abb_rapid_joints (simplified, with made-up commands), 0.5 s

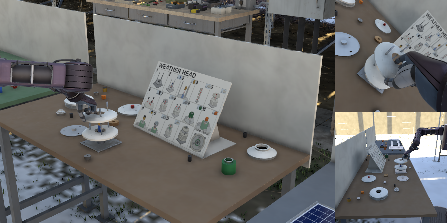R joints 86 27 -110 118 38 -63 86, 452 20 128, -2 2 -100, 92 39 -1, 17, tips 13 32 104, 13 87 103, 5 36 62, -9 34 56, -18 33 50. Torso joints 759. Base. Camera 26 -1585 791, 40 84 -36, 90 -44 -1
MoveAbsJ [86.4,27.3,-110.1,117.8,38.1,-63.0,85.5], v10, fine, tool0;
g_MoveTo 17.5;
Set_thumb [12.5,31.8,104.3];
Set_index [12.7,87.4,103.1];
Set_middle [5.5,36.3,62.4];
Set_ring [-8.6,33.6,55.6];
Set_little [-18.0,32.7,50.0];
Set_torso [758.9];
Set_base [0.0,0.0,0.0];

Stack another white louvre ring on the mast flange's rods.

MoveAbsJ [79.3,25.8,-113.0,112.3,29.7,-59.7,87.5], v150, fine, tool0;
g_MoveTo 2.6;
Set_thumb [13.4,42.7,100.6];
Set_index [12.9,78.9,104.8];
Set_middle [5.5,36.4,61.9];
Set_ring [-8.6,33.3,55.6];
Set_little [-17.8,32.7,50.1];
Set_base [0.0,0.1,0.0];
